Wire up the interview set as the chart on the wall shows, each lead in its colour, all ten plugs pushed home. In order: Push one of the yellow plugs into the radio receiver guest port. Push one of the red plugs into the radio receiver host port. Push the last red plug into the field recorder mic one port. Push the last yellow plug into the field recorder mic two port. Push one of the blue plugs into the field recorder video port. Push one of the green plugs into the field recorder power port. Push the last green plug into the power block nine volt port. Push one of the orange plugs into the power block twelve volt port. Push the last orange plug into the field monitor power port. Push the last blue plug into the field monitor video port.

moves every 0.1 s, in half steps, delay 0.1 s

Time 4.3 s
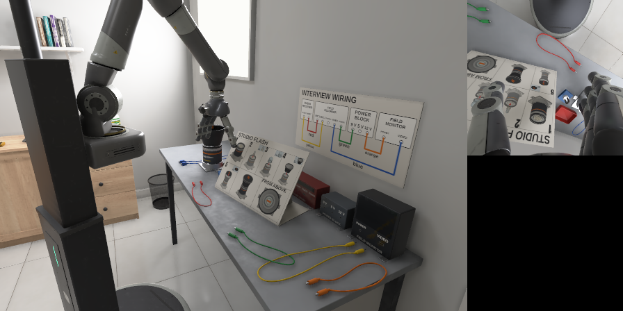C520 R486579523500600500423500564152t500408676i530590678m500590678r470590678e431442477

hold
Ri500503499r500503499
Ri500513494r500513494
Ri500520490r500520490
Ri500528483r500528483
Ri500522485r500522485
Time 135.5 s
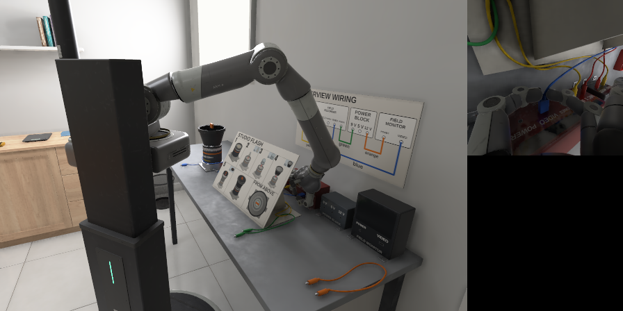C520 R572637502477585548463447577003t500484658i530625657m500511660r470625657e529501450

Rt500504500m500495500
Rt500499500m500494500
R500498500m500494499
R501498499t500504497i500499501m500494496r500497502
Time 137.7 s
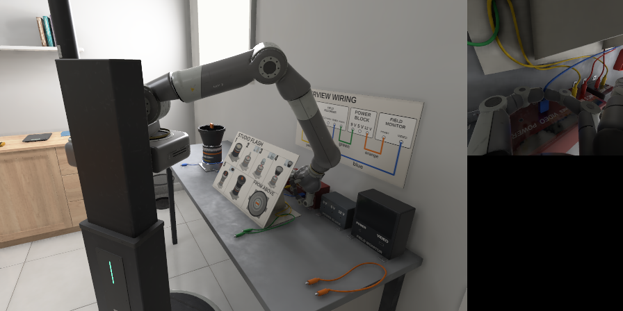C520 R572637501477585548464447577000t500486658i530626656m500507660r470624657e528501449

R509500505
R512498505
R515498508501500499500
R515500508
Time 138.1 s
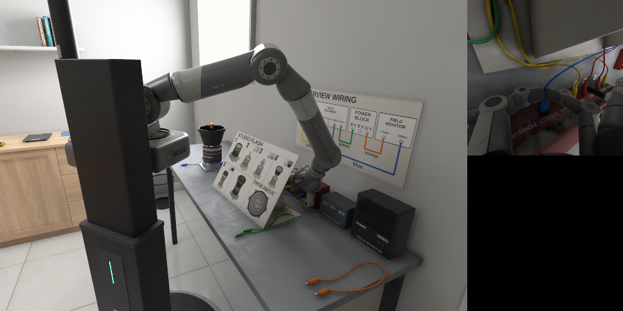C520 R573637502477585548464447577000t500486658i530626656m500507660r470624657e529502450

R515498508r500503497
R519498509
hold
hold
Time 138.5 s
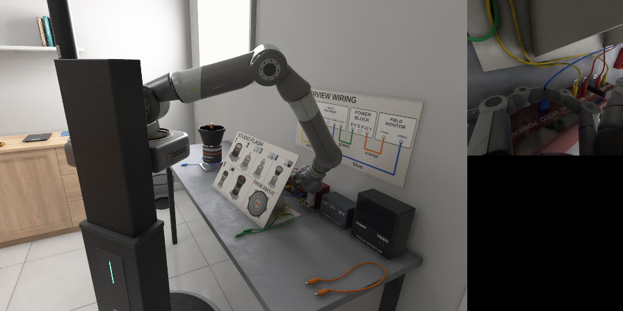C520 R573637502477585548464447577000t500486658i530626656m500508660r470625657e529503450

R519498509
R520498510
R522498512
hold
hold
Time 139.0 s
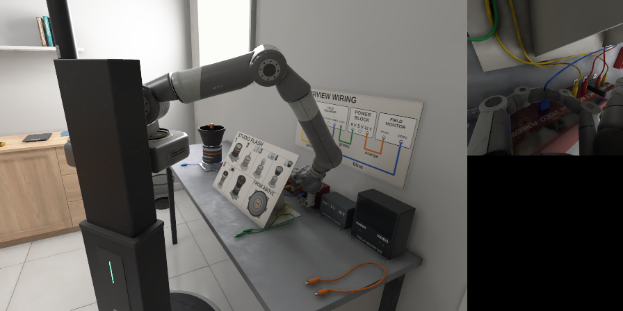C520 R573637502477585548464447577000t500486658i530626656m500508660r470625657e529503450

R512498505t500493500i500499501m500511499r500501499
R501498501t500487501m500518499
R499500501t500485502m500520500
Rt500488501m500509501r500501499
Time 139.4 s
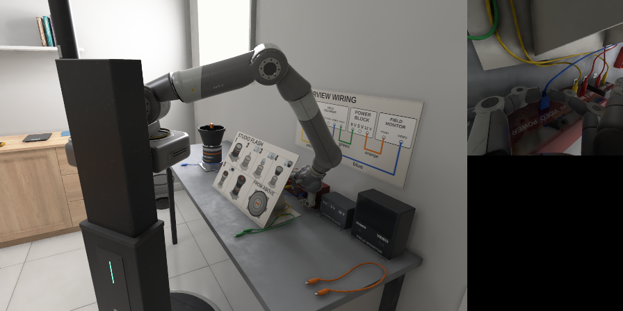C520 R573637502478585548464447576022t500477658i530625656m500522659r470624657e529502449

Rt500497500m500500501
R501498496t500502499
R505490486
R508480473497498500500t500503500
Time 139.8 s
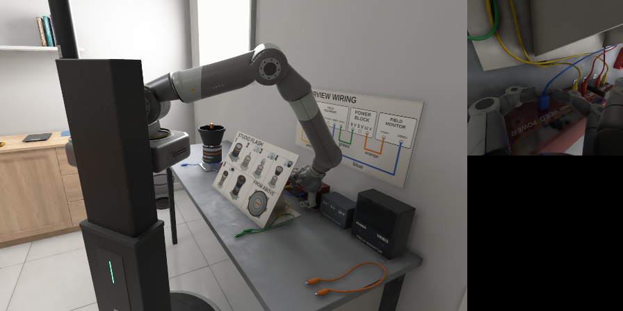C520 R574636501478585548463447576025t500474658i530625657m500523660r470624658e528501449

R520476454494500497500
R531480436491502495500
R535482416486512495500
R532482405483524495500
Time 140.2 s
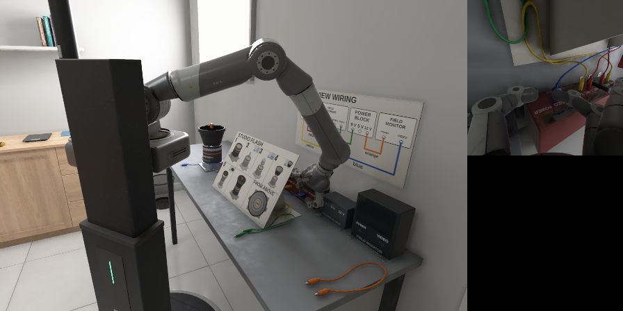C520 R580631487482589542465454581023t500476658i530625657m500523660r470624658e527497446

R511482405483538495500
R489480407483552495500
R474480418483560498500
R467482432484560499500e464436508
